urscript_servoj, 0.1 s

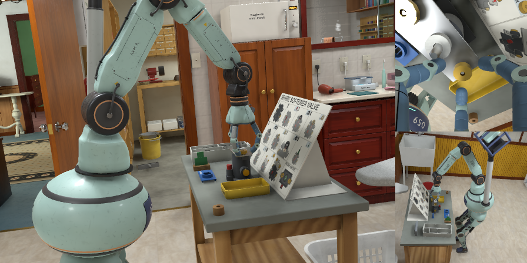R joints -16 19 117 -4 37 88, 393 117 117, -1 0 -100, 36 -93 0, 50, tips 0 -31 146, 30 17 146, -28 17 146. Torso joints 278. Base. Camera 100 -1171 449, 11 97 -19, 99 -13 -9
servoj([-0.2803, 0.3256, 2.0491, -0.0615, 0.6442, 1.5336])
rq_move(166)
set_thumb([0.000, -0.031, 0.146])
set_index([0.030, 0.017, 0.146])
set_middle([-0.028, 0.017, 0.146])
set_torso([0.278])
set_base([0.000, 0.000, 0.0000])

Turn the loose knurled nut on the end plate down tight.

servoj([-0.2821, 0.3115, 2.0429, -0.0604, 0.6640, 1.5343])
rq_move(165)
set_thumb([0.000, -0.034, 0.147])
set_index([0.029, 0.016, 0.146])
set_base([0.000, 0.000, -0.0003])
